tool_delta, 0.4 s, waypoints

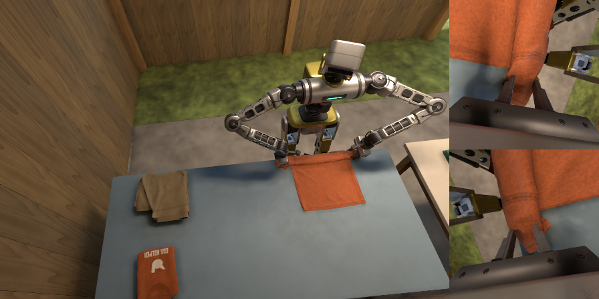R 261 1401 759, 20 97 15, 9 14 -99, 36. L 668 1401 793, -22 97 13, -8 -15 99, 35. Base. Camera 1426, -6 85 52, 100 6 0

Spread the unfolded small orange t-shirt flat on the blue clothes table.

R501499496501499500500 L501501496 B500500500
